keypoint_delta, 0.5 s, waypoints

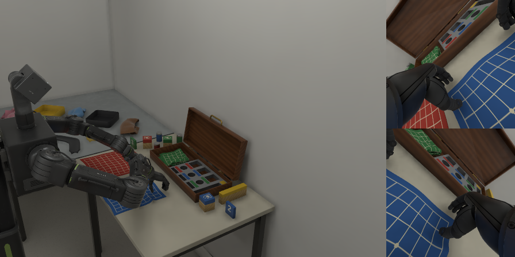R -154 1014 1475, 0 100 0, 86 0 52, 46, tips 13 12 105, 17 70 105, 3 70 105, -11 70 102, -23 72 92. L -260 1013 1631, 0 100 0, -85 0 -52, 46, tips 13 -11 104, 18 -69 105, 3 -70 105, -11 -71 102, -23 -72 91. Base. Camera 1048, 1 42 91, 100 -2 0

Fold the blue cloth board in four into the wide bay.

R500502501497500498505499503t500497500i500500500m500500500r500500500l500500500 L500501501497501498505501503t500502500i500501500m500500500r500500500l500500500 B500500500
